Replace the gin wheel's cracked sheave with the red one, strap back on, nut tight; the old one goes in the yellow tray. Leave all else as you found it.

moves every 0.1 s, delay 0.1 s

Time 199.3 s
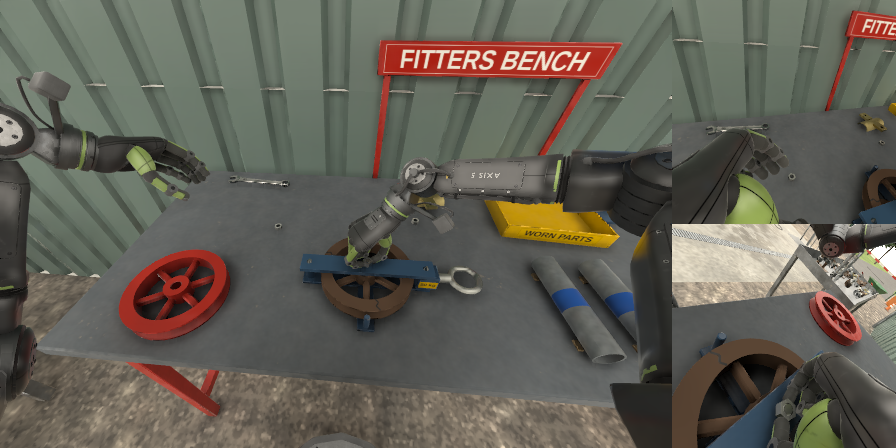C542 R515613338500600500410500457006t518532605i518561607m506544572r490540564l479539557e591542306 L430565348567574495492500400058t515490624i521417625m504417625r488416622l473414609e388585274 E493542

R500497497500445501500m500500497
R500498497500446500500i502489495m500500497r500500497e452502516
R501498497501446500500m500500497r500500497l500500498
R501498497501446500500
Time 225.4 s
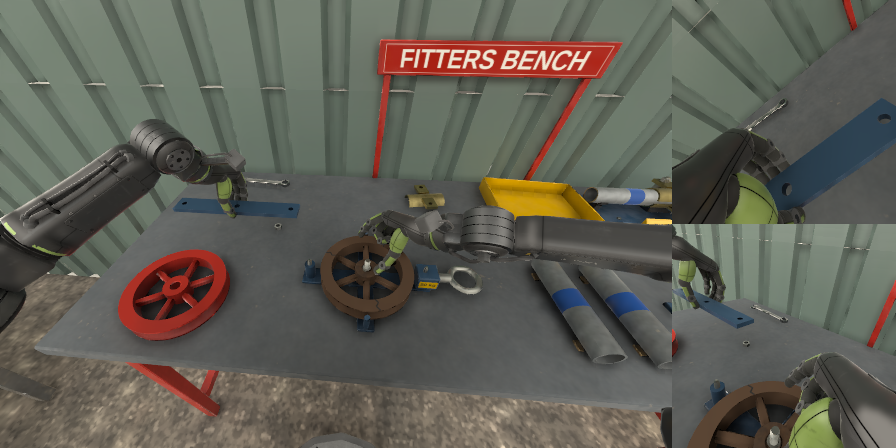C542 R516602337444583497469483593053t515500625i515594625m506543574r490540566l479539560e618552282 L434592367500600500488500401038t516478624i520425626m503425626r488426621l472429609e388565281 E493542

L453496516
L453496516
L454497517501501501500
L455499517
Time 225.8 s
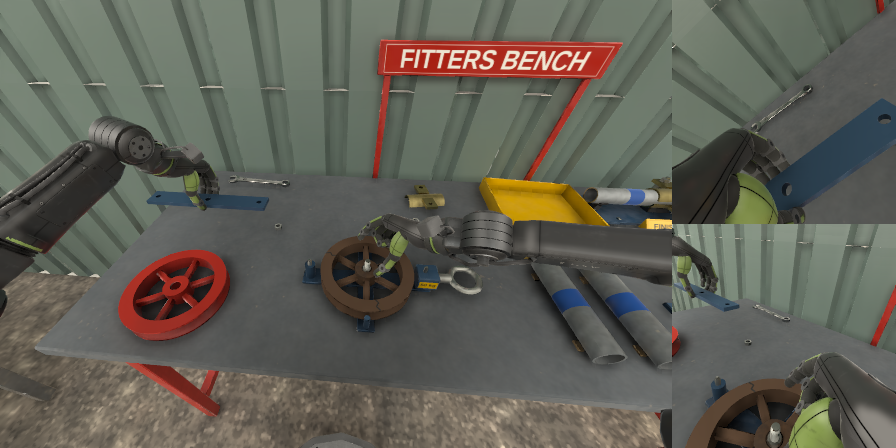C542 R516602337444583497469483593053t515500625i515594625m506543574r490540566l479539560e619552282 L416593374501600500487500401038t516478624i520425626m503425626r488426621l472429609e387564280 E493542

L458504515
L463511512
L476520508
L488527504t499467488m501513495r500505500
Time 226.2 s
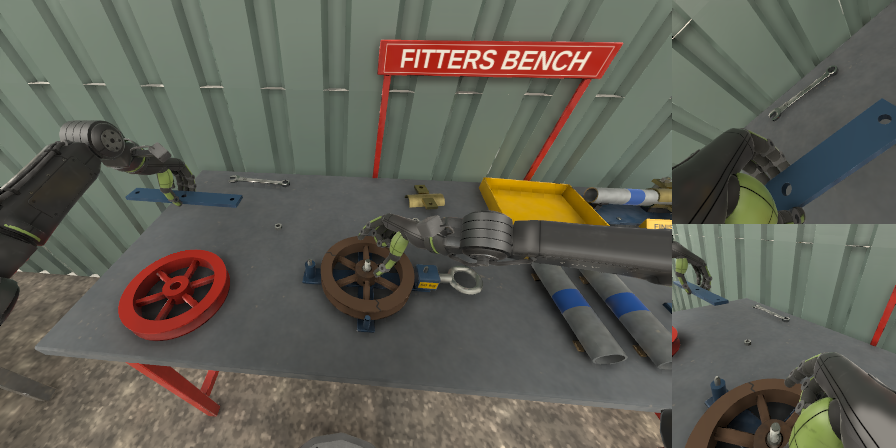C542 R516602337444583497469483593053t515500625i515594625m506543574r490540566l479539560e619552281 L396598381500600500486500401038t515478624i520425626m503425626r488426621l472429609e390565283 E493542

L496531500
L500530499
L501525498
L502519498
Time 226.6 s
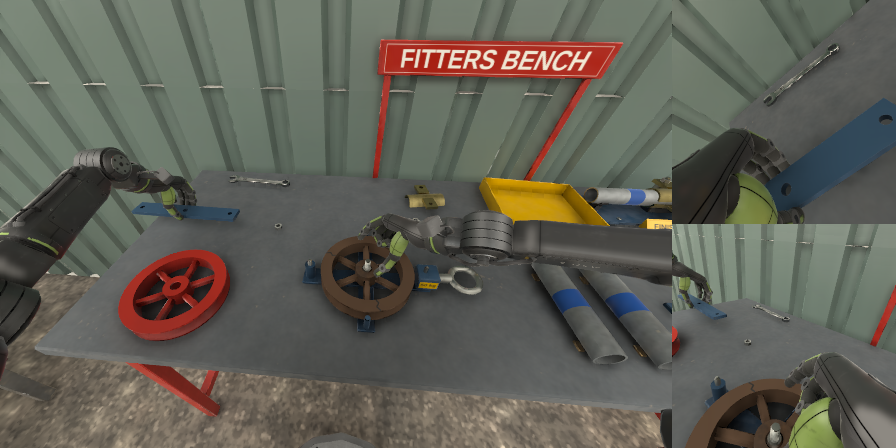C542 R516602337444583497469483593053t515500625i515594625m506543574r490540566l479539560e619552281 L394613382500600500486500401038t514478624i520425626m504425626r487425622l472429609e391571283 E493542

L501513499
L501508499
L501506498e502502502
L502505498e502501502
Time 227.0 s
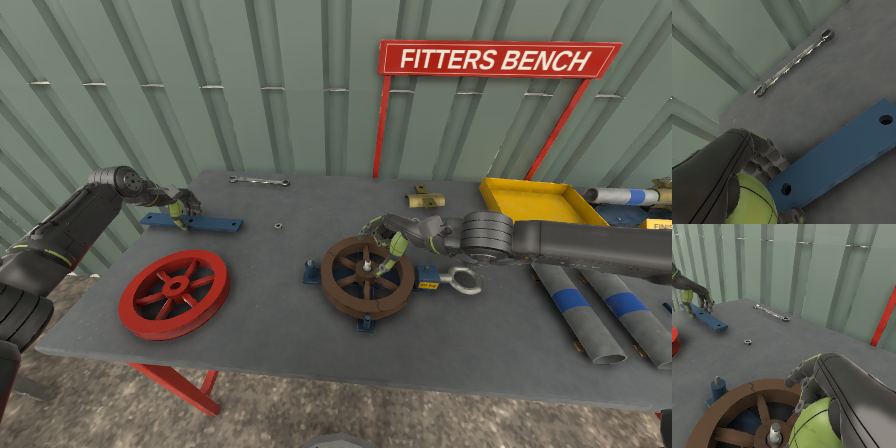C542 R516602337444583497469483593053t515500625i515594625m506543574r490540566l479539560e619552281 L393620382500600500486500401038t514478624i520425626m504425626r487425622l472429609e392574282 E493542

L501501498e502500503
Le502500503
hold
Lr501507499
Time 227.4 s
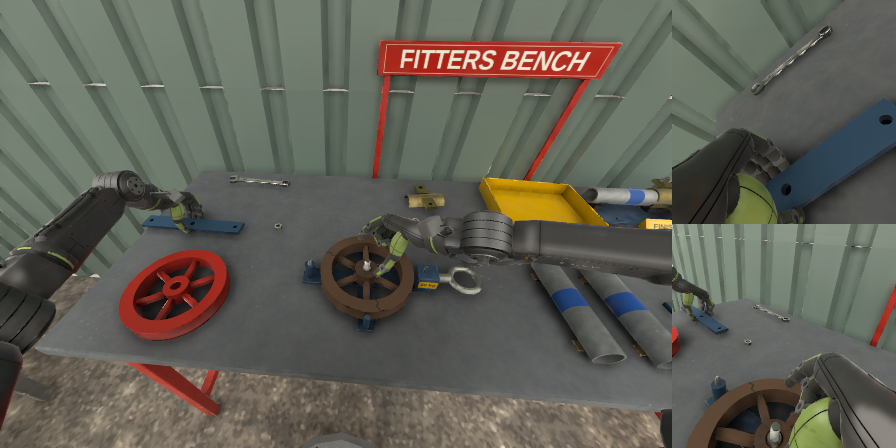C542 R516602338444583497469483593053t515500625i515594625m506543574r490540566l479539560e619552282 L394622382500600500486500401038t514478624i520425625m504425626r487425622l472429609e392574283 E493542

hold
hold
R501499499
hold
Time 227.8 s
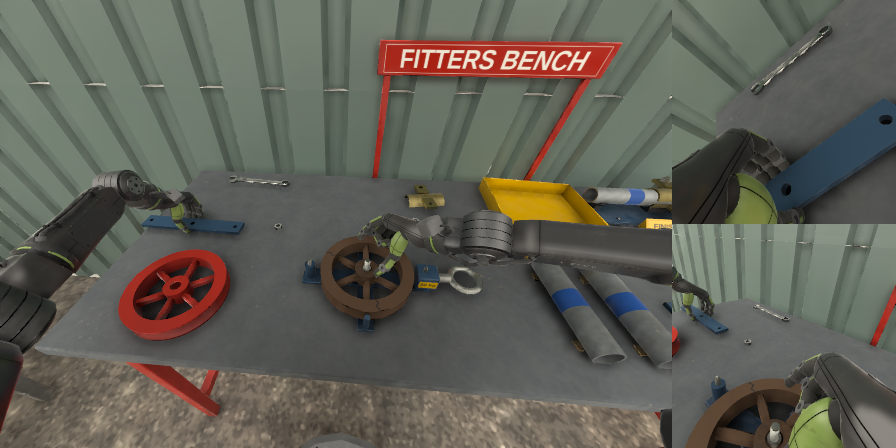C542 R516602338444583497469483593053t515500625i515594625m506543574r490540566l479539560e619552282 L394622382500600500486500401038t514478624i520425625m504425626r488425622l472429609e392574283 E493542

hold
R500500499i500498500
R500507498500499500500t500503500i500494500
R499514498
R499518498501499500500t500503499
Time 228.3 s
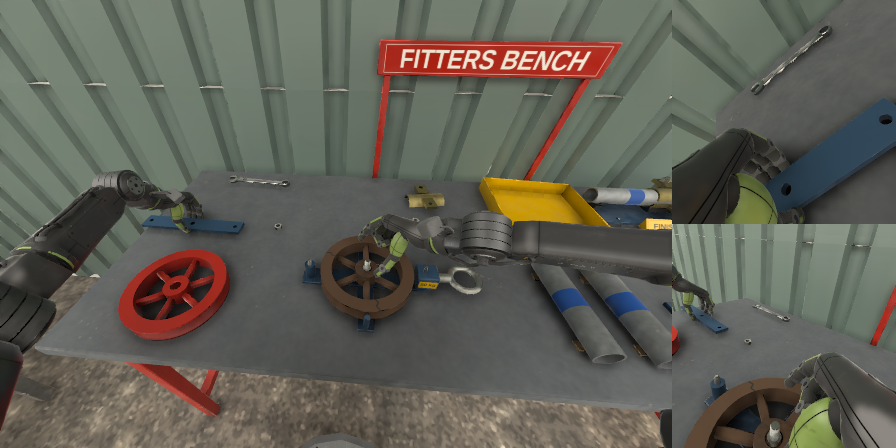C542 R516604337444583496468483593050t515502625i515590625m506543574r490540566l479539560e618554282 L394622382500600500486500401038t514478624i520425625m504425626r488425622l472429609e392574283 E493542

R499518497t500503499
R500516497t500501500i500497500
R500514499t500502500i500499500
R500513499
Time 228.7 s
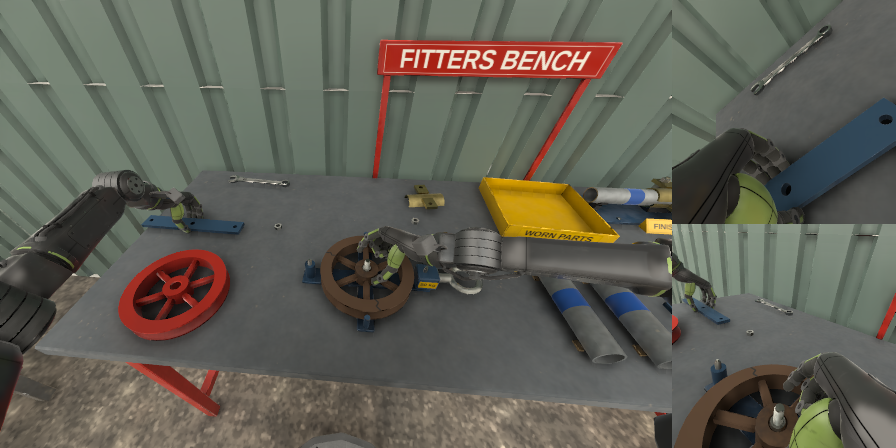C542 R516611337444583496467482593045t515505624i515587625m506543574r490540566l479539560e618557283 L394622382500600500486500401038t514478624i520425625m504425626r488425622l472429609e392574283 E493542

R500511499i500501500
R500507499
Lt502467488r500507498
hold
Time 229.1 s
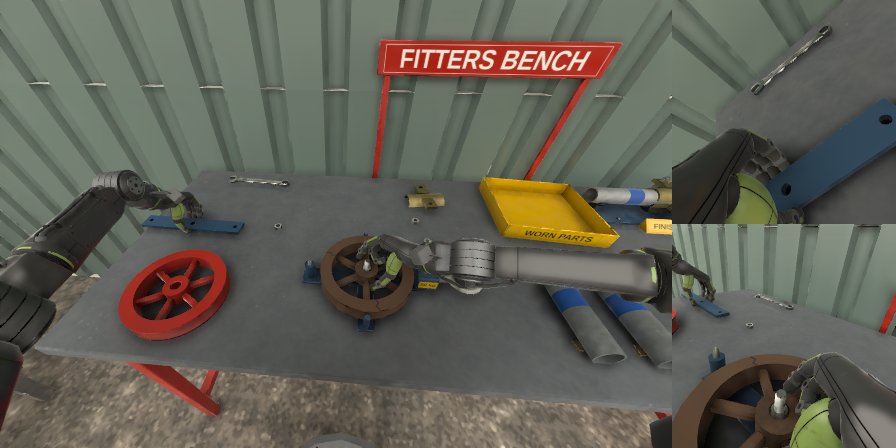C542 R516616337444583496467482593044t515506624i515587625m506543574r490540566l479539560e617560283 L394622382500600500486500401038t514478624i520425625m504425626r488425622l472429609e392574283 E493542

hold
Rt500506500i500494500
hold
Ri500494500 Lr500506499
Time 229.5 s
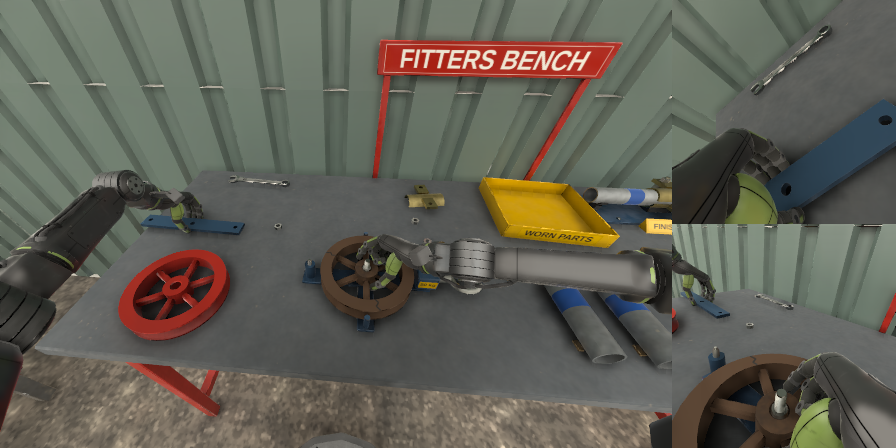C542 R516617337444583496467482593042t515507624i515586625m506543574r490540566l479539560e617560283 L394622382500600500486500401038t514478624i520425625m504425626r487425622l472429609e392574283 E493542

Rt500505500i500495500
Ri500495500
Ri500495500
Rt501500500i500499500
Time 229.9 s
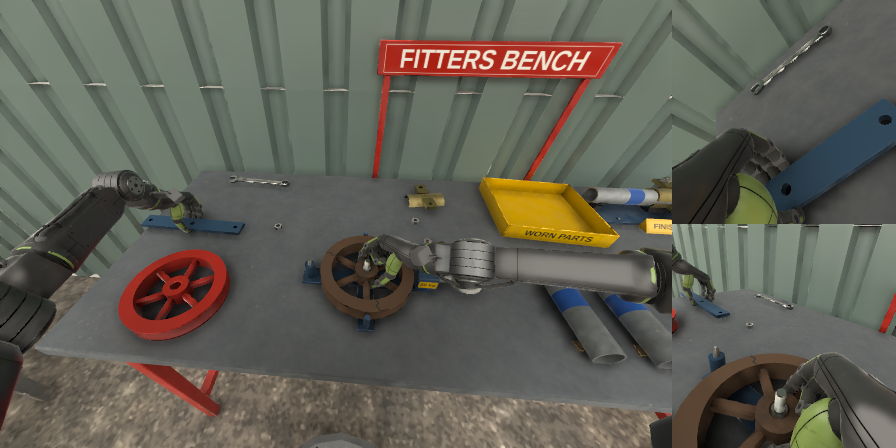C542 R516617337444583496467482593034t514512624i515578625m506543574r490540566l479539560e617560283 L394622382500600500486500401038t514478624i520425625m504425626r487425622l472429609e392574283 E493542

Rt501513499i501488498m500500499r500501499l500500499
Rt503526496i503475495m500500497r500500497l500500497
Rt503535491i504467490
Rt503534492m500500497r500500497l501500497
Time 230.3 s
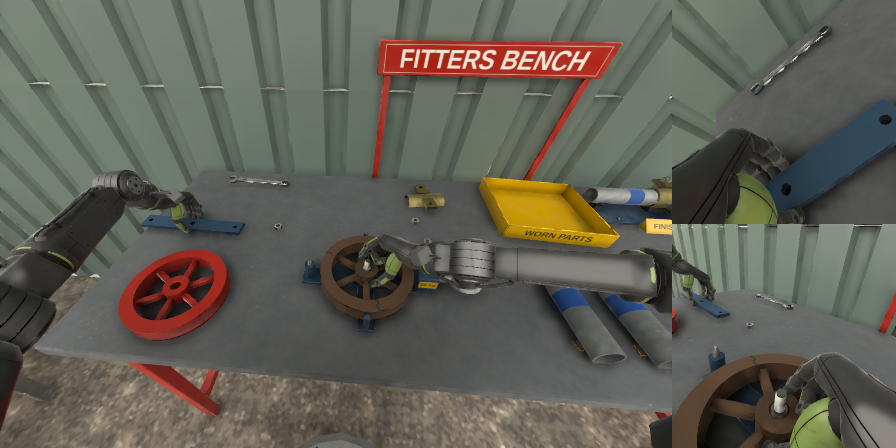C542 R516617337444583496467482593031t514514624i515576625m506543573r490540565l479539559e617560283 L394622382500600500486500401038t514478624i520425625m504425626r487425622l472429609e392574283 E493542

Rt503536490i504466489m500500497r500500497l501501498
Rt503535491m500500497r500500497l501501498
Rm500500497r500500497l500500498
hold
R500494499m500500497r500501497l500500498
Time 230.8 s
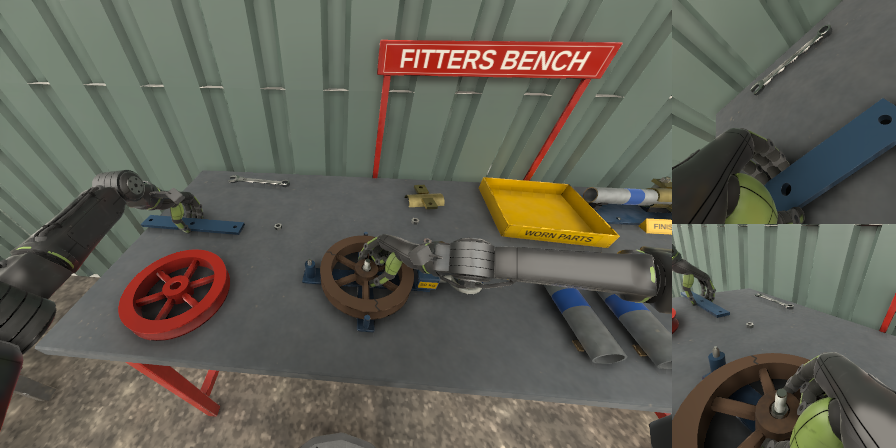C542 R516617337444583496467482593030t514515624i515576625m506543568r491540560l479540555e617560283 L394622382500600500486500401038t514478624i520425625m504425626r487425622l472429609e392574283 E493542

R500487499
R500480499m500500497l500501498
R500475498t506536490m500501498r499501498e501484499 Le501500501
R501470498
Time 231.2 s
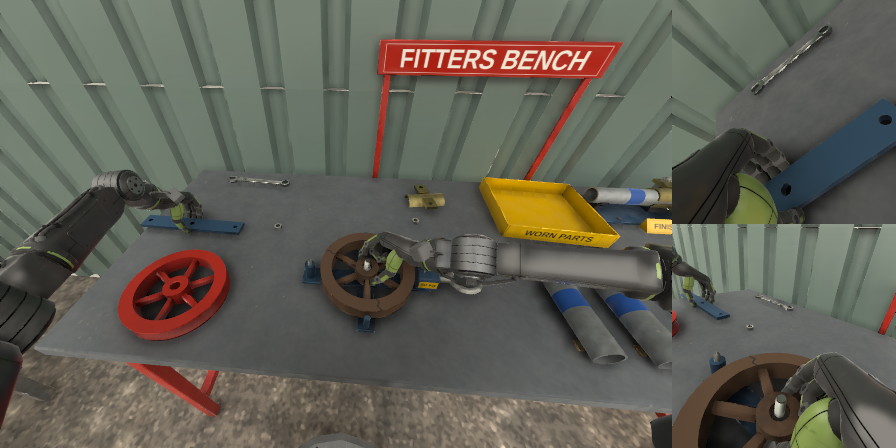C542 R516612336445583496467482593030t512514624i515575625m506544565r491541558l479541552e618556283 L394622382500600500486500401038t514478624i520425625m504425626r487425622l472429609e392574283 E493542

R501468498500499500500
R502467499m500501499r500502499l500501499
R505465501
R516468505500504501500
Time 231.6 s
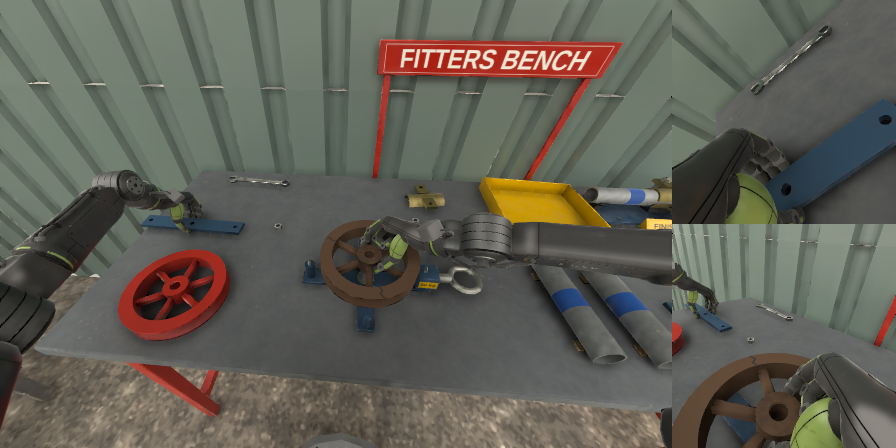C542 R516602337445583496467482593031t513514624i515575625m506545563r490542556l478541552e619551281 L394622382500600500486500401038t514478624i520425625m504425626r487425622l472429609e392574283 E493542

R531479511500511501500
R543490516500515500500
R548496519500516500500
R548498520500516500500
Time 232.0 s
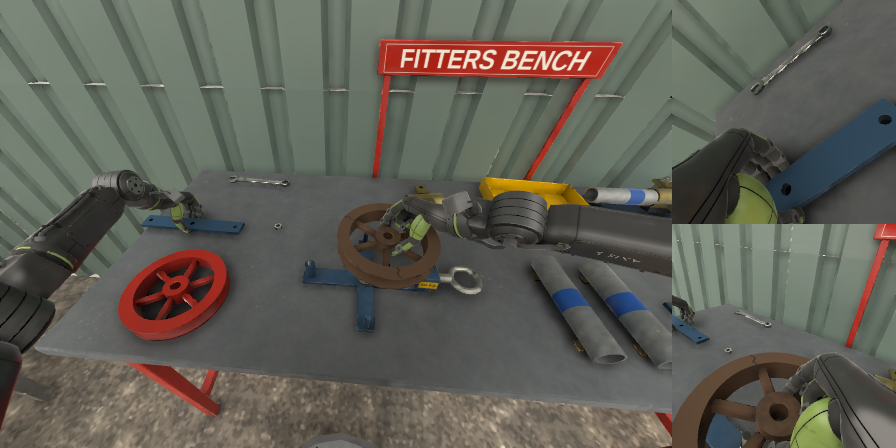C542 R528593342444583503480482596031t513514624i515575625m506545563r490543556l478542551e623550273 L394622382500600500486500401038t514478624i520425625m504425626r487425622l472429609e392574283 E493542

R547499519500516500500
R548498519500516500500
R547498519500516500500
R548497520501516500500
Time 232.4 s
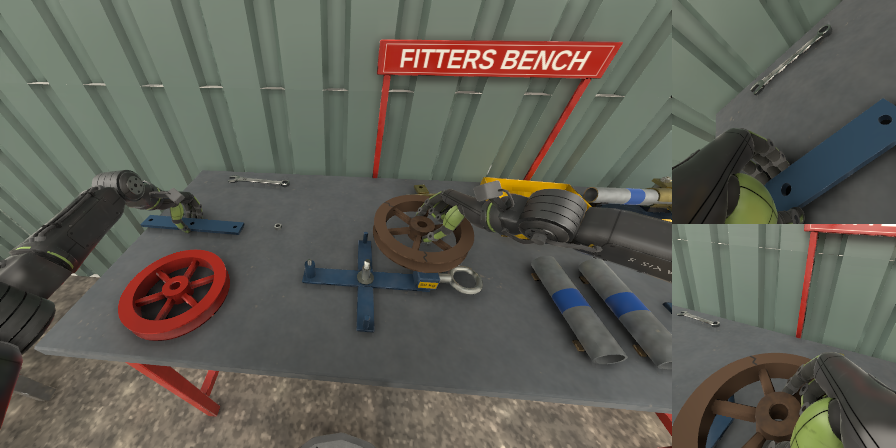C542 R549594351446583516503483598031t513514624i515575625m506545563r490543556l478542551e627553263 L393622382500600500486500401038t514478624i520425625m504425626r487425622l472429609e392574283 E493542

R547498519501516500500
R548498519500517500500
R547498519500516500500t507536490i504467490
R547497520500516500500
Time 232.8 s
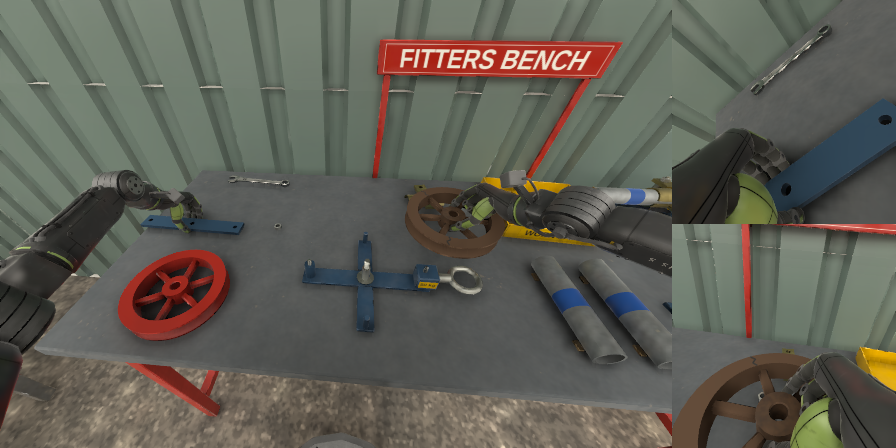C542 R572595362453583530529483594031t513514624i515575625m506545563r490543556l478542551e629555258 L393622382500600500486500401038t514478624i520425625m504425626r487425622l472429609e392574283 E493542

R547498519500516499500
R546497519500516499500
R547497520500517500500e497495509
R546498520501517500500e497494512 Le501498501
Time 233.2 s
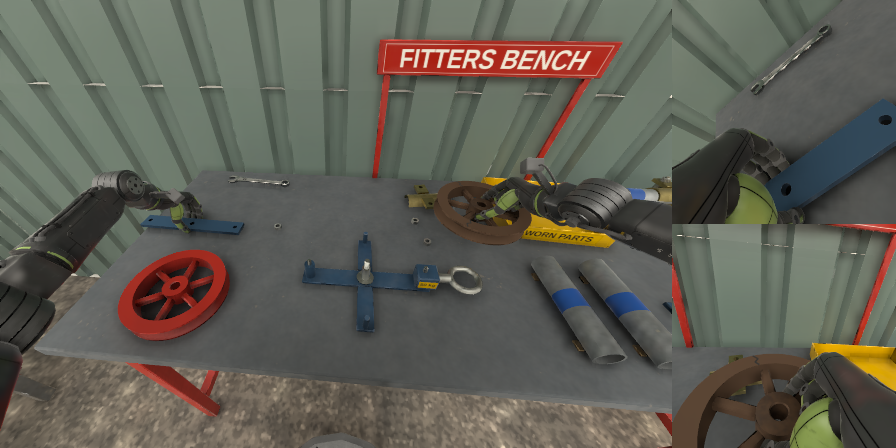C542 R593596372461583540551483585031t515514624i514575625m506545563r490543556l478542551e628554260 L393622382500600500486500401038t514478624i520425625m504425626r487425622l472429609e392574283 E493542

R547498519501516499500e495496514
R546497519500516500500e495498516
R546496519500516500500e493495519
R546497520500516500500
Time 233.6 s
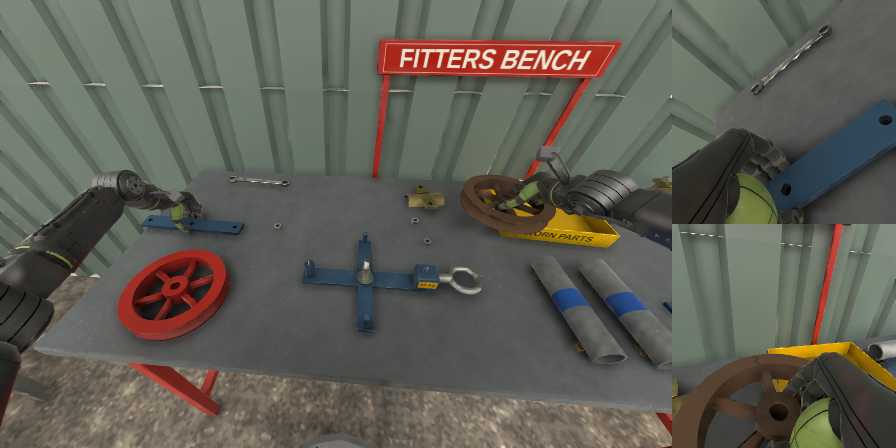C542 R614596381472583548569483570031t515514624i514575625m506545563r490543556l478542551e626553266 L393621382500600500486500401038t514478624i520425625m504425625r487425622l472429609e391574282 E493542

R546497520501516499500
R545498519500517499500
R546497520500517500500
R545498520500516500500t504536490
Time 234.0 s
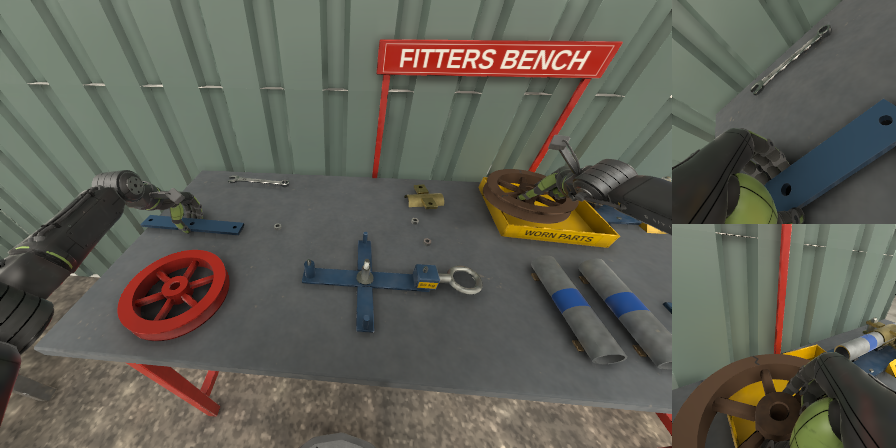C542 R635597391485583553584483551031t515514624i514575625m506545563r490543556l478542551e621551276 L393622382500600500486500401038t514478624i520425625m504425625r487425622l472429609e391574282 E493542

R543499519500516500500
R533505514500513499500
R517512506
R505513500501502499500
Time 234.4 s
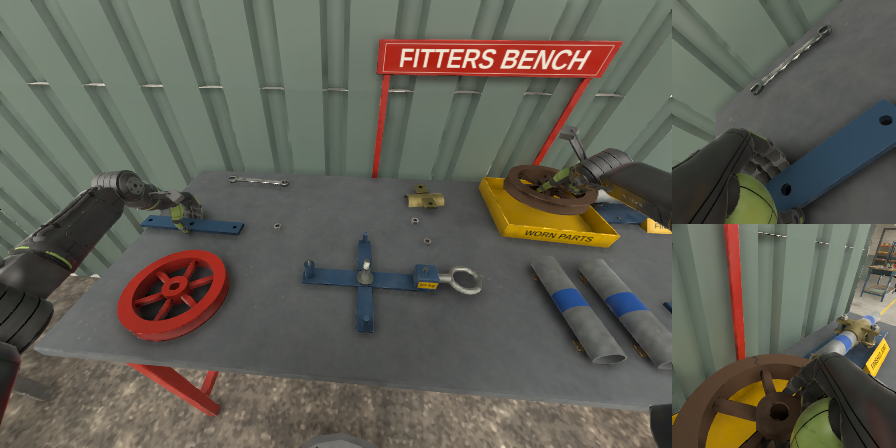C542 R651599398495583555592483535031t514514624i514575625m506545563r490543556l478542551e614553287 L393622382500600500486500401038t514478624i520425625m504425625r487425622l472429609e391574282 E493542

Lt503466488i501516496m500512496r501506499
R498497497
R498495497500500500500
hold
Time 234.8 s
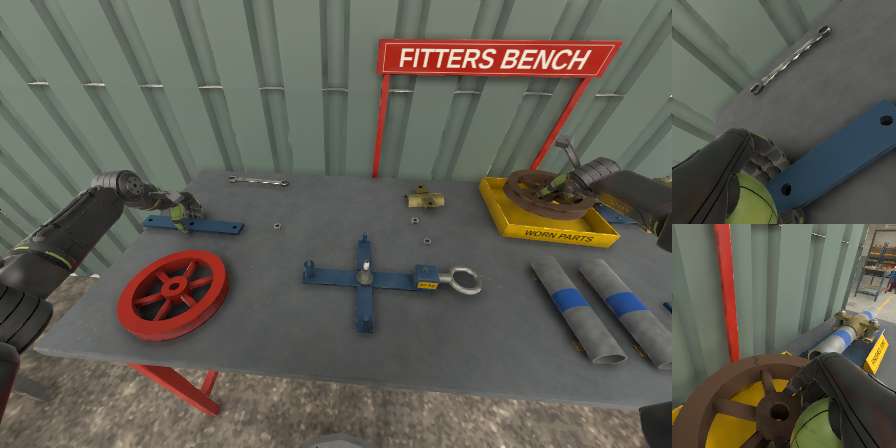C542 R653604399496583556593482533031t513514624i514575625m506545563r490543556l478542551e612555289 L393622382500600500486500401038t514478624i521425625m503425625r487425622l472429609e391574282 E493542

hold
R498504497
R498512497
R499518497
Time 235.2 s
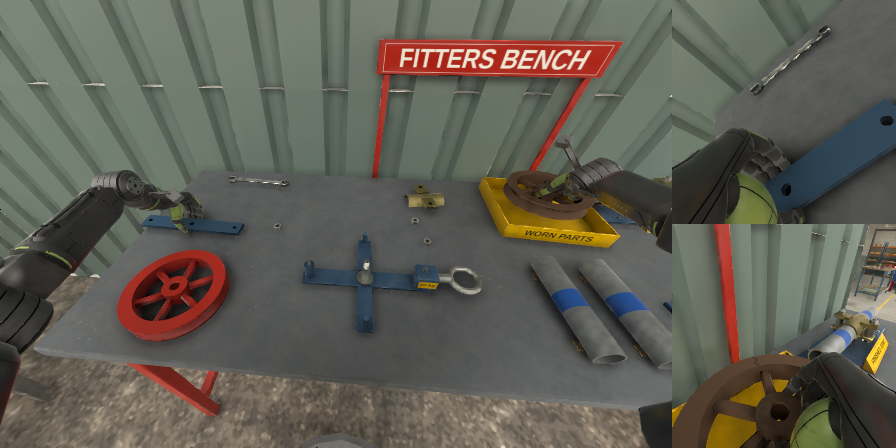C542 R652606399496583556593482533031t513514624i514575625m506545563r490543556l478542551e612557290 L393622382500600500486500401038t514478624i521425625m503425625r487425622l472429609e391574282 E493542

R499518497
R498514497
R498509498
R499505497
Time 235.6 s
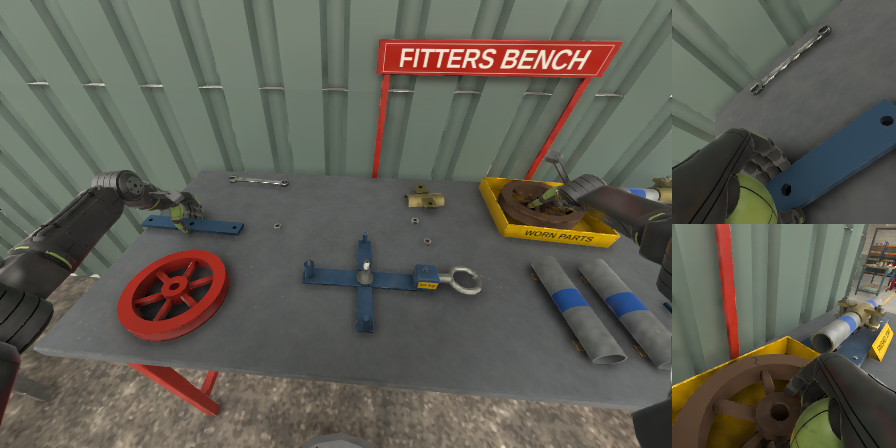C542 R652615399496583556593482533031t513514624i514575625m506545563r490543556l478542551e610560291 L393622382500600500486500401038t514478624i521425625m503425625r487425622l472429609e391574282 E493542

R499503497t504536490i506467489 Lt504466488i499516496
R499502497
R499502497
R498502497
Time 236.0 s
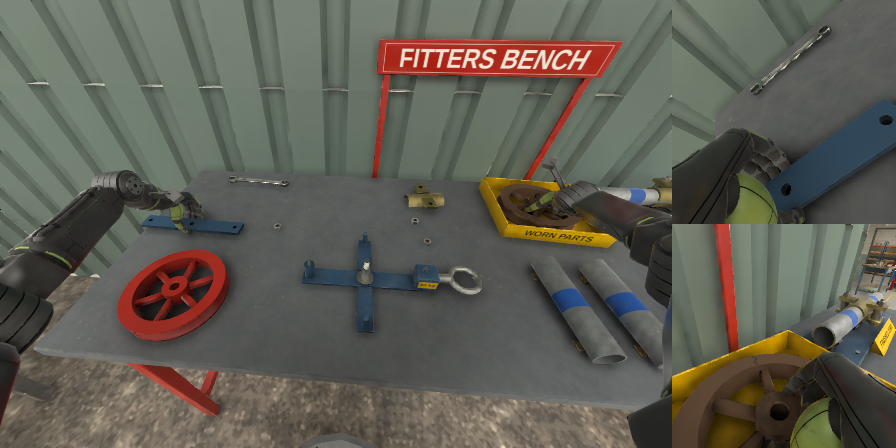C542 R653618399496583556593482533031t514514624i515576625m506545563r490543556l478542551e609562292 L393622382500600500486500401038t515478624i521425625m503425625r487425622l472429609e391574282 E493542

hold
hold
R499501498
R499496498500500500500
hold
